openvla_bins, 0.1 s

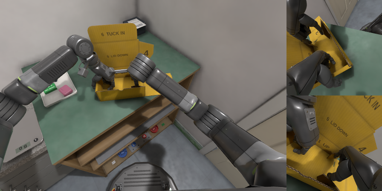R -36 -78 632, -1 49 87, -13 -86 48, 38, tips 14 11 125, 15 84 128, 6 44 68, -10 40 60, -21 40 55. L -193 -37 640, -35 59 73, -92 -9 -38, 37, tips 15 -7 124, 17 -74 124, 6 -44 73, -10 -40 65, -21 -40 58. Base. Head -2 52. Camera 1365, -1 -58 -82

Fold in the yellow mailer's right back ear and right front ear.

125 129 128 128 128 128 126 128 126 128 128 129 128 128 128 127 128 129 128 128 128 128 128 128 128 128 128 128 109 128 128 128 128 128 128 128 128 128 128 128 128 128 128 128 128 128 128 128 128
